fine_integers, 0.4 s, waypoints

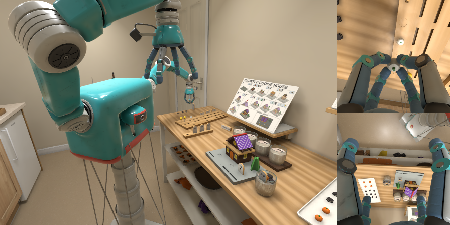R 371 -194 531, 0 0 -100, 0 100 0, 126, tips 0 -73 123, 72 0 123, 0 72 123, -72 0 123. L 175 787 157, 1 0 -100, 97 24 1, 17, tips 0 15 123, 15 0 123, 0 -15 123, -16 0 122. Base. Camera 549 -662 598, -35 88 -33, 93 35 -5
37100,-19427,53142,-6,31407,-12,12610,0,-7256,12322,7238,0,12328,0,7239,12327,-7238,0,12328,17481,78705,15670,19311,24687,179,1733,0,1537,12263,1525,0,12275,0,-1535,12268,-1564,0,12244,0,0,0

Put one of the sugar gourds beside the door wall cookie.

37147,-19389,53130,-7,31400,-12,12610,0,-7253,12323,7235,0,12329,0,7235,12329,-7235,0,12329,27623,70048,15312,24205,19607,627,250,0,1097,12057,873,0,11973,0,-896,11972,-948,0,11948,-23,0,0
